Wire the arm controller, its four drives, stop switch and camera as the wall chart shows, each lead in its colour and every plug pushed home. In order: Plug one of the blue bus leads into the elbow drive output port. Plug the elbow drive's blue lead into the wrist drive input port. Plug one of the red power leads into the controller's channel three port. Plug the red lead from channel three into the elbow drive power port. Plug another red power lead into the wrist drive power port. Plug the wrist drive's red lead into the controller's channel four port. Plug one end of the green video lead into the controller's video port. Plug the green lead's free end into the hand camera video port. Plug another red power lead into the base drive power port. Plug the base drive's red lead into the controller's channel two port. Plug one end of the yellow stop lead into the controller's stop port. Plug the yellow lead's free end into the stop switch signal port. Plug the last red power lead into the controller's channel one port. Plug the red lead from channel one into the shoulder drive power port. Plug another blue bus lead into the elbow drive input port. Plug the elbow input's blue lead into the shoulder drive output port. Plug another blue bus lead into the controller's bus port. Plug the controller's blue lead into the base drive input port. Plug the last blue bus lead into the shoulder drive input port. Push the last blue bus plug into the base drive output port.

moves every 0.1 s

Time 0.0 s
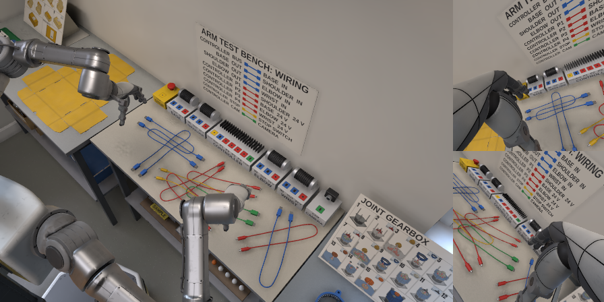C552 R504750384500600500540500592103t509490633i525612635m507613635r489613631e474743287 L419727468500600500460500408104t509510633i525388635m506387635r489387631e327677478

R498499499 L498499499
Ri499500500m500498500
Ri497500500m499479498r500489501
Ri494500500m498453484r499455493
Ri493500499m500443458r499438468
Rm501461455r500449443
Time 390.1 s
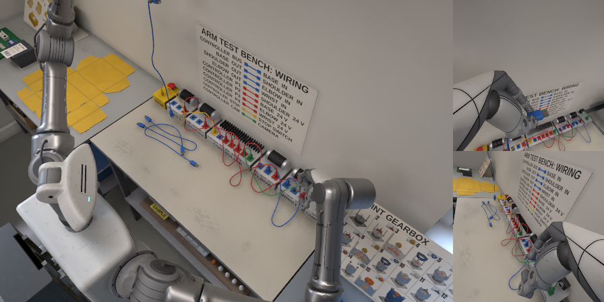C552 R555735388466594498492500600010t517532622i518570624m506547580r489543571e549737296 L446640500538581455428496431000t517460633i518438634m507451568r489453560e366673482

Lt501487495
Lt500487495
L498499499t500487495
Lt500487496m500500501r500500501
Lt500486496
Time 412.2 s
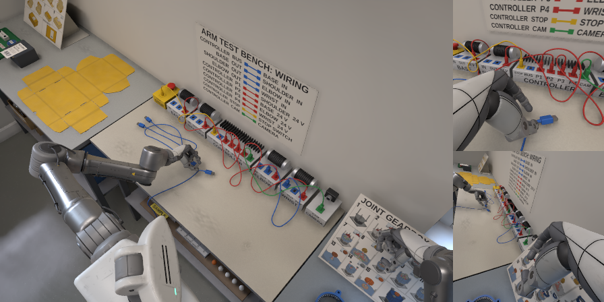C552 R604735341466594498493500600010t517532622i518570624m506547580r489543571e598737250 L470802463557581486477499403009t516467634i517431635m507453580r489457571e354737421

L498499508500509500500m500500501
L498498506501505499500
hold
L499499499500500500500
hold
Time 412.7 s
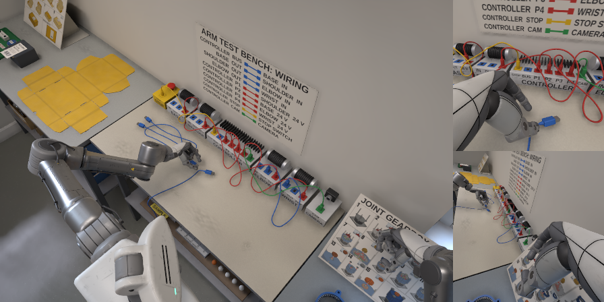C552 R604735341466594498493500600010t517532622i518570624m506547580r489543571e598737250 L470802466556581482470500405012t515469634i516429635m507453580r489457572e354734422

hold
hold
hold
L506503498
L513507496499500500500
L517510495498500501500
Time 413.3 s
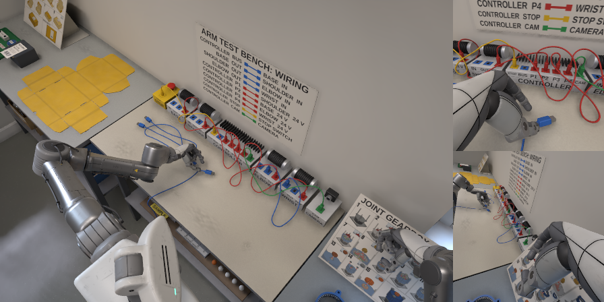C552 R604735341466594498493500600010t517532622i518570624m506547580r489543571e598737250 L474804465556581481470499405012t515469634i516429635m507453580r489457572e356737423

L517513495498500501500
L514513496
L509513497
L504511498
L501508499
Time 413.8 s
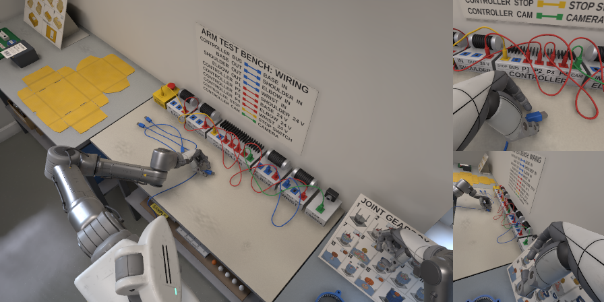C552 R604735341466594498493500600010t517532622i518570624m506547580r489543571e598737250 L479811463556581480470497405012t515469634i516429635m507453580r489457572e361747425

L500504499
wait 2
Lt501496500i500502500
Lt501495500i500504500
L500500500499500500500t501494500
Lt501495500i500504500e503497503
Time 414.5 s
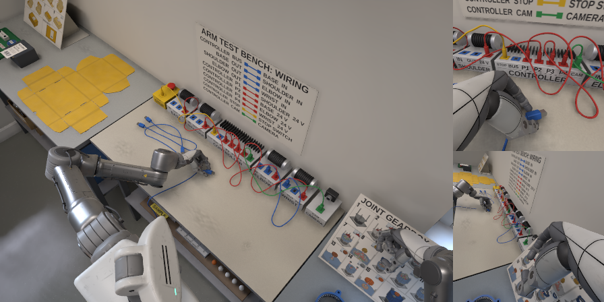C552 R604735341466594498493500600010t517532622i518570624m506547580r489543571e598737250 L480812463556581480470497405007t516466635i516432635m507453580r489457572e361747425

L499500499t500500499i500502500
Lt501487496i502511497m500500498r500500498
Lt503474490i504524490m500500496r500500497
Lt503470487i505527487r500500497
Lt502478492i504519492m500500497r500500497
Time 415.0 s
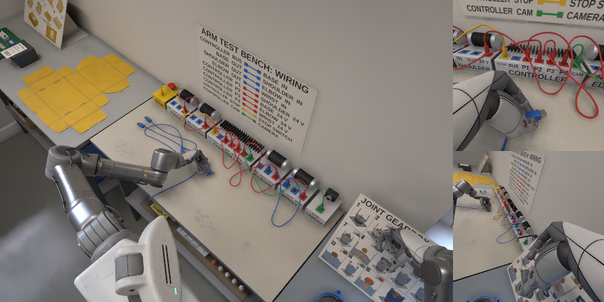C552 R604735341466594498493500600010t517532622i518570624m506547580r489543571e598737250 L479812463556581480470496405002t516462634i517436634m507453577r489457569e362747425

L499498500t501486495i502512496m500500497r500500497
L499492499t501486495m500500497r500500497
L499485498t501485495m500500497r500500497
L497477497t501485495m500500497r500499497
L494470496t501485495i502512496m500500497r500499497
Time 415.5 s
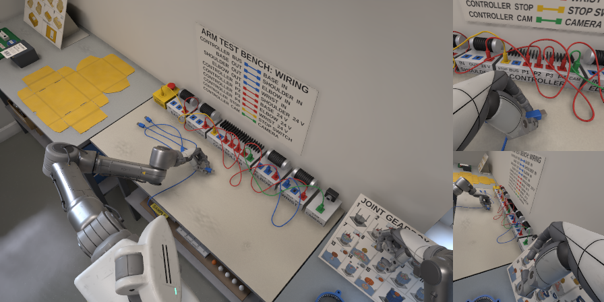C552 R604735341466594498493500600010t517532622i518570624m506547580r489543571e598737250 L479806463556581480470496405003t516463634i517436634m507452572r489456564e360742426

L490463494501504502500t501483494i502514495m500500497r500499497
L486458491502509505500t502483494m500500497r500499498
L482456488503513506500t502480492i503517493m500499498r500499499
L478456485503516507500t503476491i504520492m500499498r500498499
L477459484503517508500t503473489i504524490
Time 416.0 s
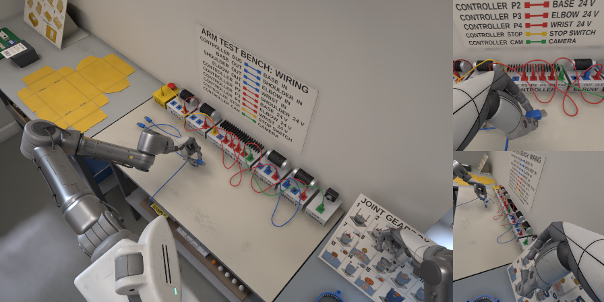C552 R604735341466594498493500600010t517532622i518570624m506547580r489543571e598737250 L470784457544586474454497411002t516462634i518436634m507452568r489454561e356710423

L477462485504517507500t503470487i504527488
L478465485505517507500t504467485i501530485
L480466485505517507500t505467484
L484466485505517507500t505467484i504529485
L488465485506518506500t505467484
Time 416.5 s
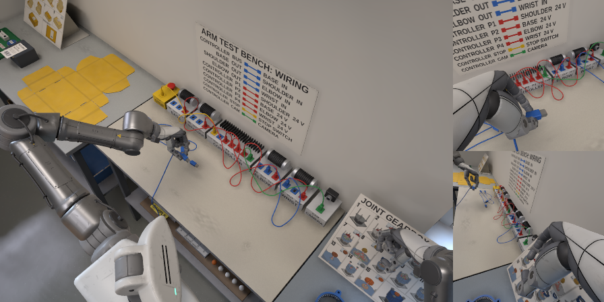C552 R604735341466594498493500600010t517532622i518570624m506547580r489543571e598737250 L458766450524593472430497429002t517462634i517436634m507451567r489453560e354684410

L492464485506518506500t505467484
L495464487506518506500t505467484e495496491
L497464488506518505500t505467484e494501494
L498464488507518504500t505467484e496502497
L499464489507518504500t505467484
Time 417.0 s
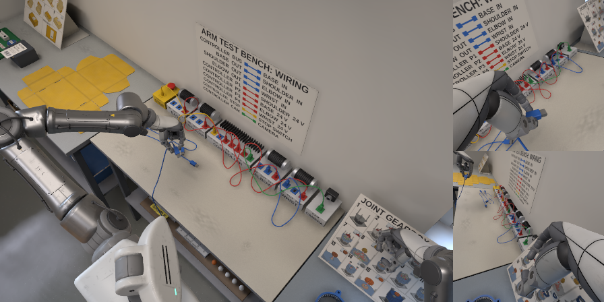C552 R604735341466594498493500600010t517532622i518570624m506547580r489543571e598737250 L455747443507598480410498455002t517462634i517436634m507451567r489453560e351679403

L499465489507517503500t505467484
L500465489507517503500t505467484
L501464490508517503500t505467484
L502464490508517502500t505467484
L502465490507518501500t505467484
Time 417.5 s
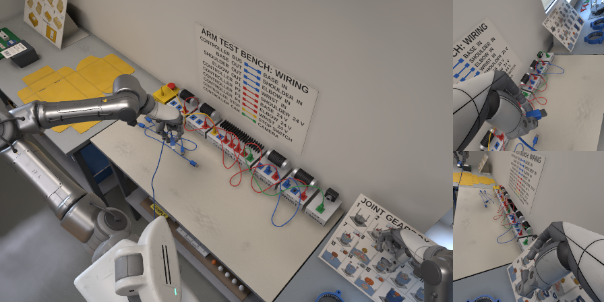C552 R604735341466594498493500600010t517532622i518570624m506547580r489543571e598737250 L455730439499600493402497482002t517462634i517436634m507451567r489453560e351680404

L502464490507518500500t505467484
L503464490508517500500t505467484
L503464490508517500500t505467484
L504463490508517499500t505467484
L504462490508517498500t505467484
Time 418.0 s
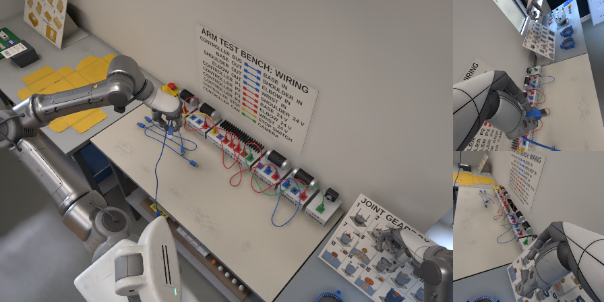C552 R604735341466594498493500600010t517532622i518570624m506547580r489543571e598737250 L457708434500599511402498517002t517462634i517436634m507451567r489453560e354684410

L504461490507517498500t505467484
L505459490507517498500t505467484
L506458489507517497500t505467484
L506457489507517497500t505467484
L506455489507517496500t505467484
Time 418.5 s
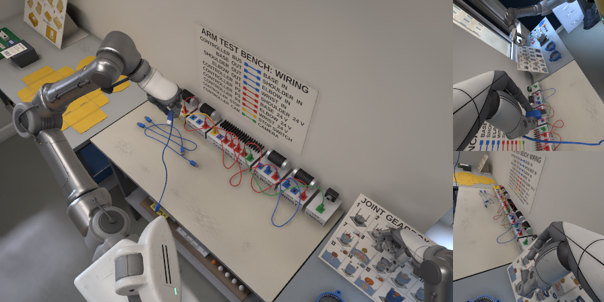C552 R604735341466594498493500600010t517532622i518570624m506547580r489543571e598737250 L460689429509597523410498544002t517462634i517436634m507451567r489453560e367690425

L507458490506514496500t505467484
L506464491505512497500t505467484i506529486
L505470493503509498500t505467484e529491512
L504478495502506499500t505467484
L501487496t504470486i505526488
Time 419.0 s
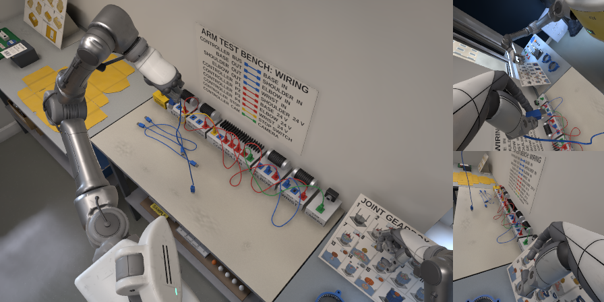C552 R604735341466594498493500600010t517532622i518570624m506547580r489543571e598737250 L464668425521594528423498564002t517462634i517436634m507451567r489453560e383687434

L500496498501501499500t503478491i503519492r500500499
Lt503486495i502511496m500499499
L498499499500500500500
hold
Lm500501501
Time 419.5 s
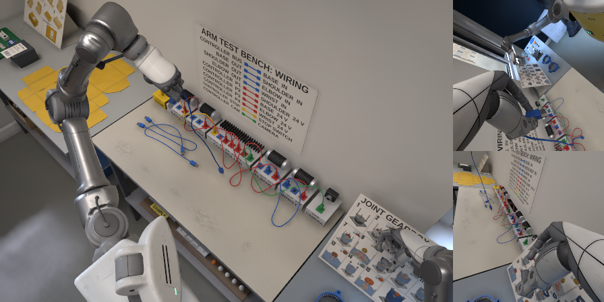C552 R604735341466594498493500600010t517532622i518570624m506547580r489543571e598737250 L464667425522593529423498564003t517462633i517435635m507450566r489453559e384686434

hold
hold
L498500499
hold
hold
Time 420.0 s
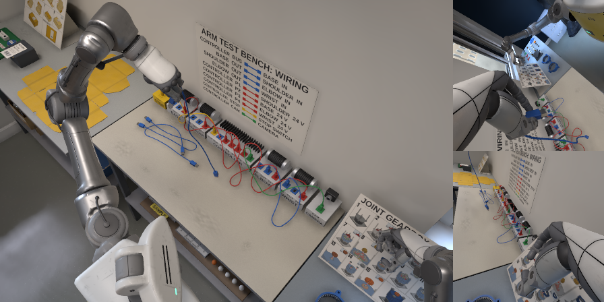C552 R604735341466594498493500600010t517532622i518570624m506547580r489543571e598737250 L464667425522593529423498564003t517462633i517435635m507452567r489453559e384687434

hold
hold
hold
hold
hold
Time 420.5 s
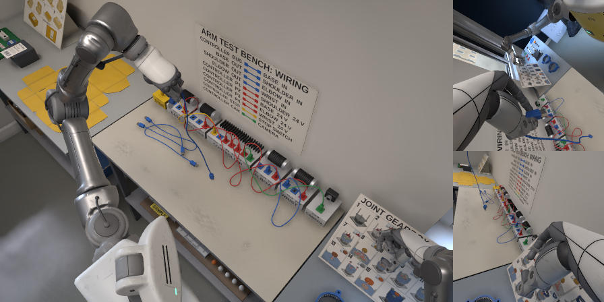C552 R604735341466594498493500600010t517532622i518570624m506547580r489543571e598737250 L464667425522593529423498564003t517462633i517435635m507452567r489453559e384687434

hold
hold
hold
hold
hold
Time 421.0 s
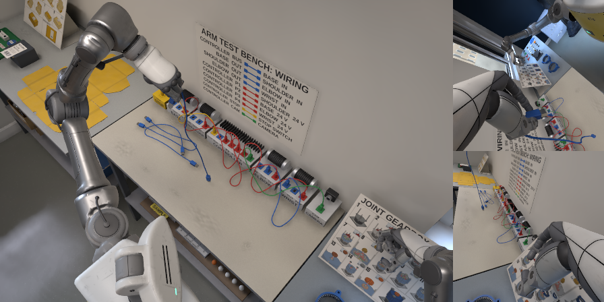C552 R604735341466594498493500600010t517532622i518570624m506547580r489543571e598737250 L464667425522593529423498564003t517462633i517435635m507452567r489453559e384687434

hold
hold
hold
hold
hold
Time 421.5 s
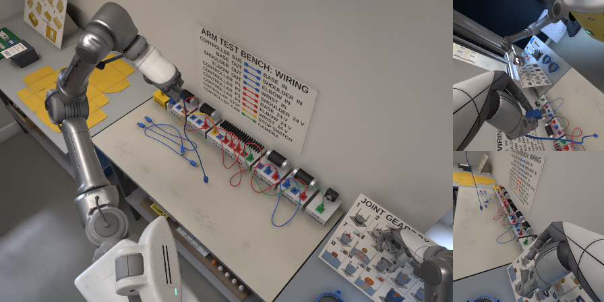C552 R604735341466594498493500600010t517532622i518570624m506547580r489543571e598737250 L464667425522593529423498564003t517462633i517435635m507452567r489453559e384687434

hold
hold
hold
hold
hold
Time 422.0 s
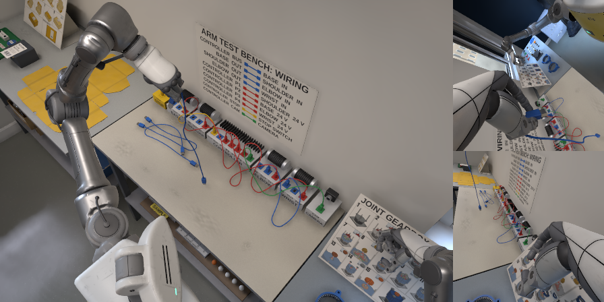C552 R604735341466594498493500600010t517532622i518570624m506547580r489543571e598737250 L464667425522593529423498564003t517462633i517435635m507452567r489453559e384687434

hold
hold
hold
hold
hold
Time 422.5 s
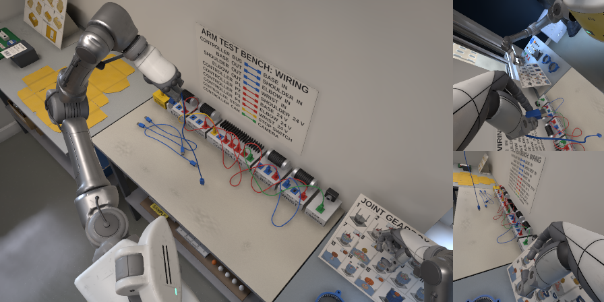C552 R604735341466594498493500600010t517532622i518570624m506547580r489543571e598737250 L464667425522593529423498564003t517462633i517435635m507452567r489453559e384687434

hold
hold
hold
hold
hold
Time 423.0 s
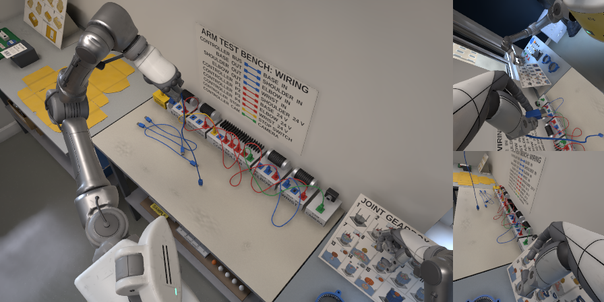C552 R604735341466594498493500600010t517532622i518570624m506547580r489543571e598737250 L464667425522593529423498564003t517462633i517435635m507452567r489453559e384687434

hold
hold
hold
hold
hold
